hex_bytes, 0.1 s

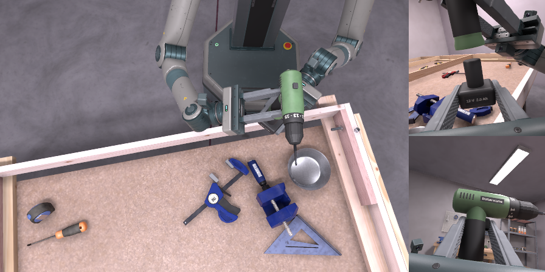R 194 726 299, 87 -49 -2, -3 -1 -100, 47. L 186 885 295, -66 8 -74, -75 0 66, 62. Camera 1050, -1 96 28, 100 1 0

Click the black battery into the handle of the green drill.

80880C7F78018267FFB468358017FB80080080097D
